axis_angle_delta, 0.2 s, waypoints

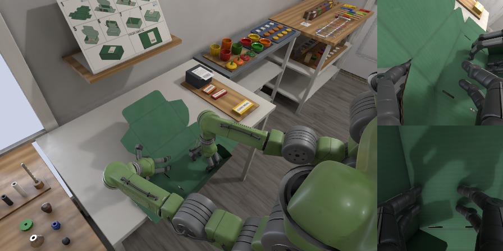R 492 -46 819, 2 -1 -100, 100 2 2, 58, tips 19 -38 147, 18 36 145, -18 36 145, -18 -44 148. L 602 110 854, 11 -79 -60, -82 -41 39, 75, tips 19 43 147, 18 -48 147, -18 -43 147, -18 43 147. Base. Camera 114 461 1703, 47 -50 -72, -71 -71 3

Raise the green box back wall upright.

right position: -0.2 -0.1 -1.3; rotation: 0.00 1.00 0.07 7.1; gripper: 6.2; index: 0.0 0.5 0.2; middle: 0.0 0.5 0.2; ring: 0.0 0.4 -0.1
left position: -0.6 -0.3 0.2; rotation: 0.49 -0.61 -0.63 4.0; gripper: 6.0; thumb: 0.0 0.0 0.0; index: 0.0 0.8 0.0; middle: 0.0 0.0 0.1; ring: 0.0 0.0 0.0
